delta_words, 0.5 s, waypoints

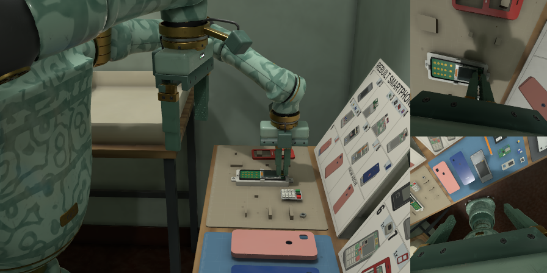R -31 267 669, 0 100 0, -32 0 -95, 110. L 176 546 1068, 0 100 0, 100 0 -9, 6. Base. Camera 575, -1 39 92, 100 2 0

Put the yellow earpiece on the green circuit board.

R right 0 L up 9 near 1 open 4 B500500500
